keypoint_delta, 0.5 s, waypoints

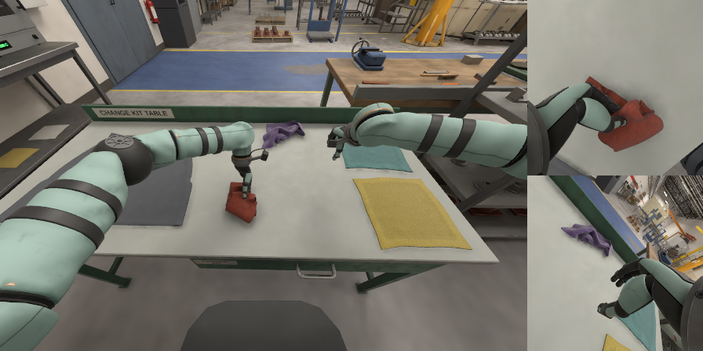R 225 382 436, 0 100 9, 0 -9 100, 44, tips 12 11 104, 18 68 105, 3 68 105. L -64 501 340, -8 58 -81, -6 -81 -58, 1, tips 13 -30 104, 18 -44 106, 2 -44 105. Base. Head 0 42. Camera 749, 0 76 65, 100 0 0

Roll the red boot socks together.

R500500500500501496500500505t500500500i500500500m500499500 L499502506503505503502498498t506461477i497528484m503513493 B500500500 E499500
